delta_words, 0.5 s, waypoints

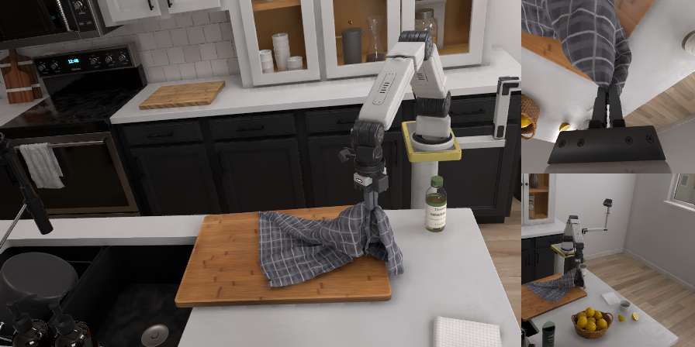R 174 617 869, 0 100 0, 82 0 57, 3. Camera 819, -8 49 87, 99 16 0

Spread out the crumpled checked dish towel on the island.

R left 18 up 38 near 5 tipnear 2 cw 8 tipright 1 open 1
